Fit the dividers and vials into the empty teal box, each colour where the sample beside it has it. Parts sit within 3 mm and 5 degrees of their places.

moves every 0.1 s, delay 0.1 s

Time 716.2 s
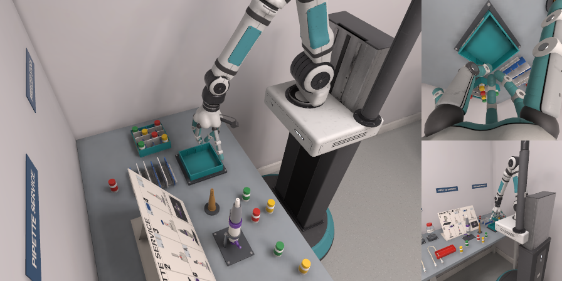C545 R492697453481598495405481475008t500488647i612463630m507510647r492510647l388463630e564553472

R451509478501495498500
R449509478501495496500
R448509478502495494500
R449509478503496493500
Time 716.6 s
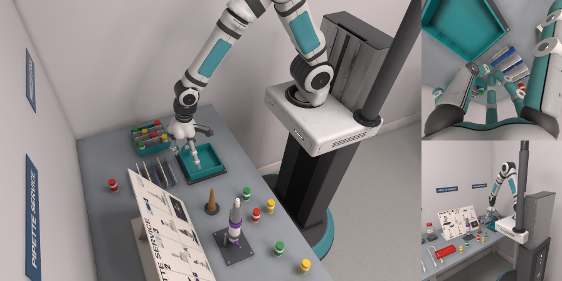C545 R470701444487599496406486468008t500488647i612463630m507510647r492510647l388463630e546561466

R453511479503496492500
R459514482502496492500
R472516489501497495500
R487516495
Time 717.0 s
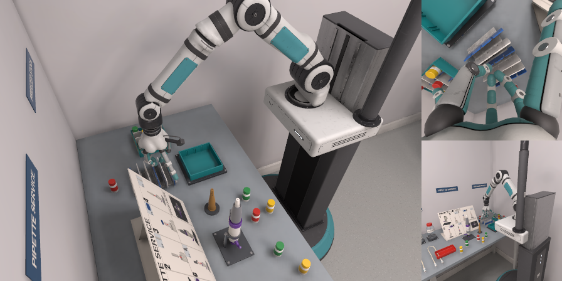C545 R450708436500600500408500461008t500488647i612463630m507510647r492510647l388463630e524580458

R497511499
R500507500
R500503501500500500500
R500501501
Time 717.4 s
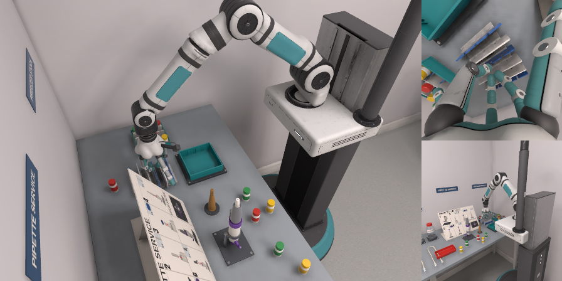C545 R449712435500600500408500461008t500488647i612463630m507510647r492510647l388463630e522582458

hold
hold
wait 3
R501499500
hold
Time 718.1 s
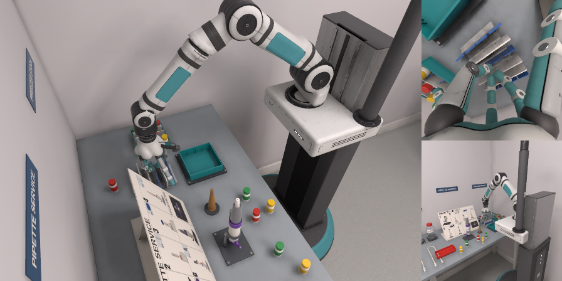C545 R449712435500600500408500461008t500488647i612463630m507510647r492510647l388463630e522582458

R501498501
hold
R501499501
R501501501
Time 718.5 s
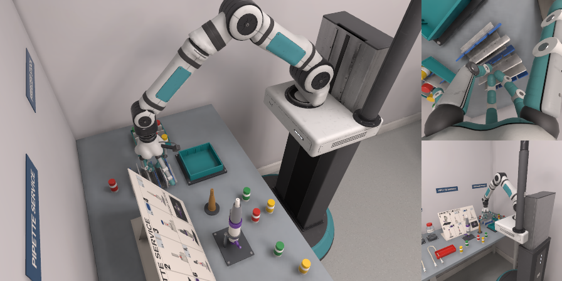C545 R449712435500600500408500461008t500488647i612463630m507510647r492510647l388463630e522582458

R500508502
R499515502
R499517502
R500515502
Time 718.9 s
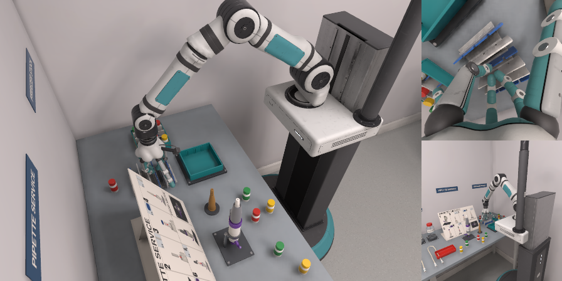C545 R448717435501600500408501461008t500488647i612463630m507510647r492510647l388463630e520584457

R500511502
R501509501t500502500i501500499m499499500r501499500l499500499
Rt500506500m497496500r503496500
R501501501
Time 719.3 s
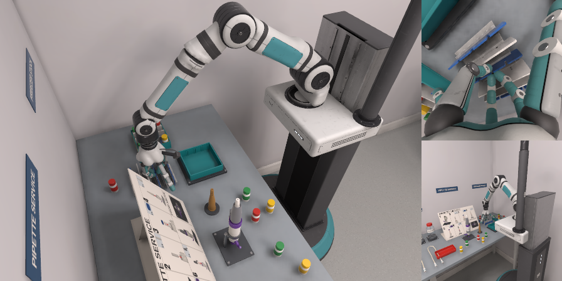C545 R448722436500600500408500461006t500490647i611464631m507509647r493509647l389464631e518588457

Rt500506499m496495501r504495501
Rt500503498m497497498r503498498
Rt500506496i501500499m496495495r504495495l500500499
Rt500509494i497501503m494493493r506493493l503501503
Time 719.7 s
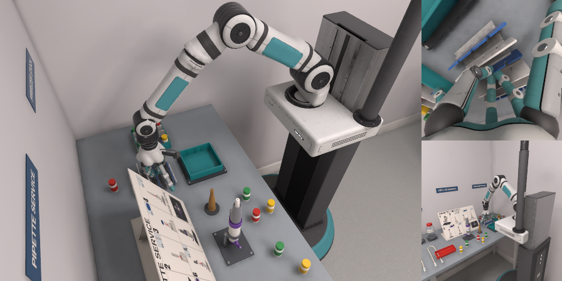C545 R448722436500600500408500461003t500492647i611464631m506508649r493508649l389464631e518588457

Ri494502505l506502505
Ri493502505l506502505
Ri494502505l505502504
R500496500i494502504l505502503
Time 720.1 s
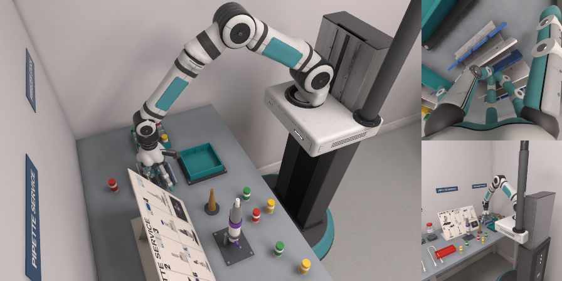C545 R448722436500600500408500461002t500493646i604466637m506508647r494508647l396466637e518588457

R500487501i494502504l503501502
R501475501500500501500i496501503l503501502
R506464503498500504500i496501503l505502503
R511459505497500509500
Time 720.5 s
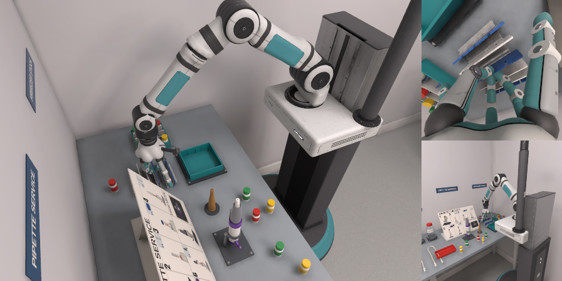C545 R449712436497600499408497461002t500493646i598468641m506508647r494508647l402468641e523581458

R518471509495500515500i501500499
R525487512493500520500l504501502
R530496514493500522500
R536499516494500522500l504501502
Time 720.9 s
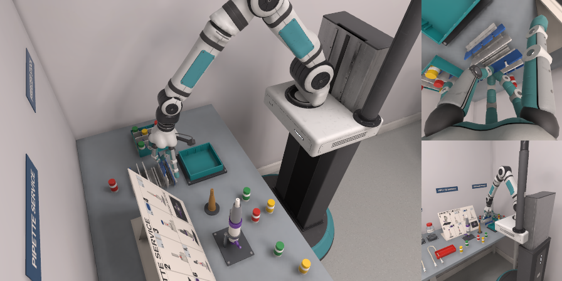C545 R457705439473596492412472462002t500493646i595469643m506508647r494508647l406470643e535568462

R540500518494500521500
R546500521497500512500
R551501524501500501500r507493494l502501501
R549502523504501487500
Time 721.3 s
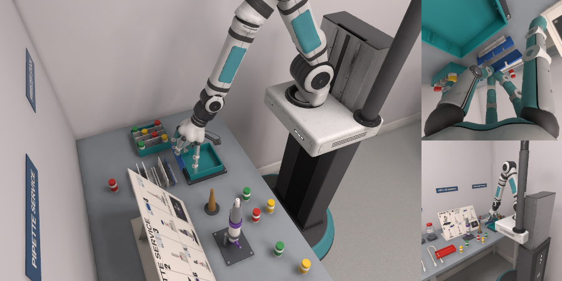C545 R478704448453587487420452464001t500493646i595469643m506508647r494508647l409471645e551558468

R544502521507500476500
R535504519507499472500
R528507515503499472500
R519512509501500478500
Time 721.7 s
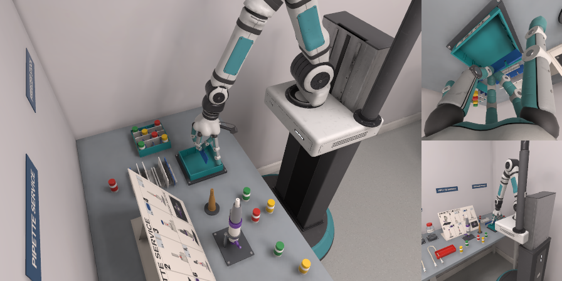C545 R496707456488599494409487461001t500493646i595469643m506508647r494508647l410471645e553557470

R510515505500500487500
R504510502
R501503501500500498500
R501499501
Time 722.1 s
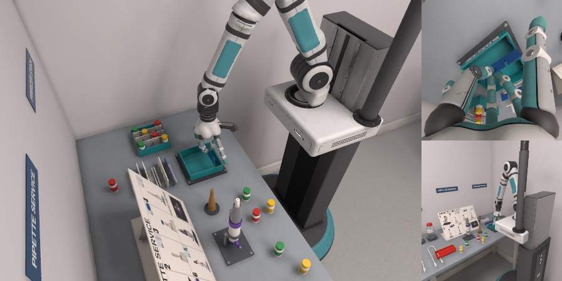C545 R499712457500600494408498461001t500493646i595469643m506508647r494508647l410471645e547560470

hold
hold
hold
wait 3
R500502501499501500500
